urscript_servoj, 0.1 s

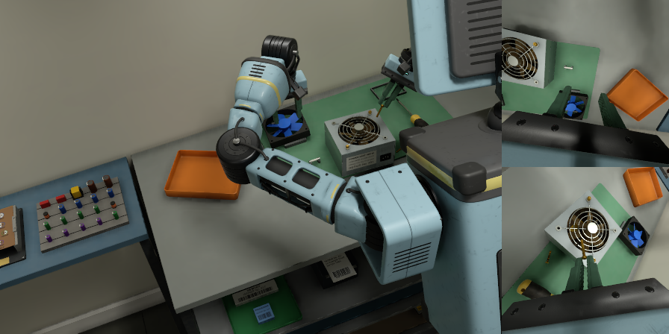R joints 109 20 -88 74 108 -65 82, 577 7 158, -2 54 -84, 55 71 44, 8. L joints 115 45 -81 85 -89 100 -142, 561 295 221, 0 -1 -100, 3 100 -1, 52. Torso joints 441. Base. Camera -572 575 1235, 69 -10 -71, -26 -96 -13
servoj([1.9000, 0.3424, -1.5294, 1.2852, 1.8806, -1.1330, 1.4312]) # right
rq_move(236) # right
servoj([2.0063, 0.7869, -1.4104, 1.4776, -1.5576, 1.7528, -2.4774]) # left
rq_move(135) # left
set_torso([0.441])
set_base([0.000, 0.000, 0.0000])

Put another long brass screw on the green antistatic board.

servoj([1.9140, 0.3892, -1.5856, 1.2923, 1.9496, -1.1805, 1.8062]) # right
rq_move(242) # right
servoj([2.0086, 0.7862, -1.4098, 1.4769, -1.5572, 1.7547, -2.4774]) # left
set_base([0.000, 0.000, 0.0004])
